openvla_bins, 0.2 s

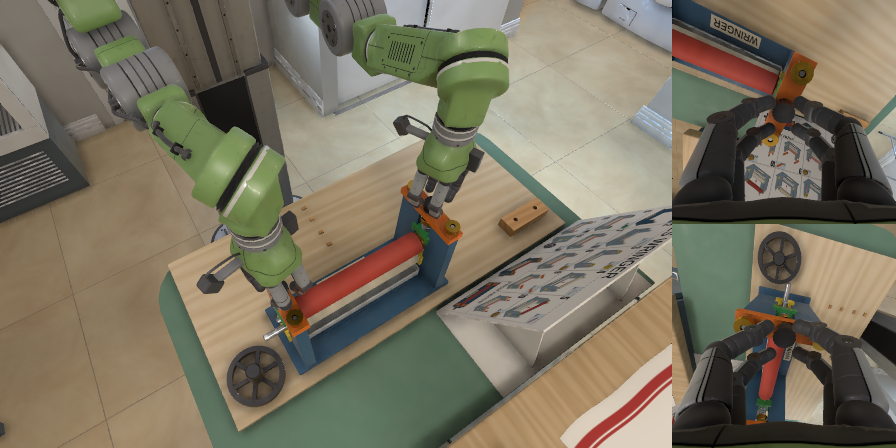R -88 91 605, 2 55 84, -71 -58 40, 20, tips 19 -18 146, 18 18 146, -18 17 147, -18 -18 146. L 167 -44 686, 3 55 83, 60 -68 43, 19, tips 18 18 147, 18 -17 147, -18 -18 147, -18 17 147. Base. Camera 800, -3 -55 -83

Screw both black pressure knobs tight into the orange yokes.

129 128 128 125 81 54 39 128 128 128 128 128 128 128 128 128 128 128 128 128 128 128 127 81 56 38 128 128 128 128 128 128 128 128 128 128 128 128 128 128 128
